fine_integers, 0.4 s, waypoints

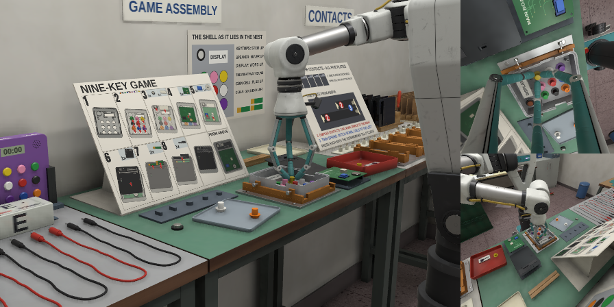R 464 -145 815, -7 0 -100, -66 75 4, 15, tips 0 -14 199, 12 7 199, -12 7 199. Camera -253 887 1151, 65 -73 -22, -75 -67 1
46376,-14541,81495,10827,-28824,-321,1476,0,-1364,19916,1243,682,19928,-1158,700,19882

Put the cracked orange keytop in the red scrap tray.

45086,-13295,85980,14795,-27435,-736,1685,0,-1424,19907,1343,782,19928,-1279,711,19879
